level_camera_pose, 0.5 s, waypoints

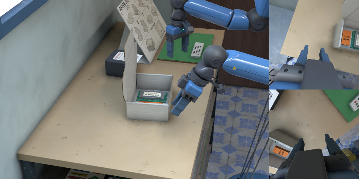R 164 850 1714, 0 100 0, 79 0 61, 71. L 122 824 1244, -50 87 7, 13 0 99, 40. Base. Camera 976, -1 52 86, 100 2 0
R541713678500600500579500561071 L530706561450587507513500599040 B500500500

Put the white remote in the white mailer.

R557714711500600500600500503071
